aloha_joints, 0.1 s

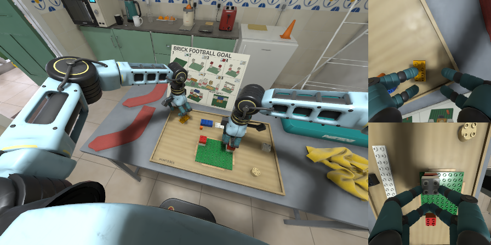R joints 106 34 -113 110 -82 73 72, 425 -99 90, 0 -1 -100, -100 0 0, 25, tips 19 -19 130, 19 22 131, -19 5 126, -19 -6 126. L joints 97 29 -111 78 -80 74 105, 548 155 62, 0 0 -100, 52 86 -1, 36, tips 18 26 111, 19 -26 112, -19 -27 112, -19 27 112. Torso joints 654. Base. Camera 127 19 547, 59 15 -79, 24 -97 0
[1.692, 0.509, -1.939, 1.355, -1.393, 1.291, 1.827, 0.32, 0.018, 0.026, 0.111, 0.019, -0.026, 0.112, -0.019, -0.027, 0.112, -0.019, 0.027, 0.112, 1.853, 0.585, -1.976, 1.913, -1.427, 1.276, 1.260, 0.22, 0.019, -0.019, 0.130, 0.019, 0.022, 0.131, -0.019, 0.005, 0.126, -0.019, -0.006, 0.126, 0.654, 0.000, 0.000, 0.000]

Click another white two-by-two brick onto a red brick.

[1.692, 0.509, -1.939, 1.356, -1.393, 1.291, 1.827, 0.26, 0.019, 0.025, 0.110, 0.019, -0.023, 0.110, -0.019, -0.024, 0.110, -0.019, 0.024, 0.110, 1.841, 0.581, -1.981, 1.913, -1.435, 1.264, 1.257, 0.09, 0.019, 0.005, 0.120, 0.019, -0.014, 0.112, -0.019, -0.013, 0.114, -0.019, 0.013, 0.115, 0.654, 0.000, 0.000, 0.000]
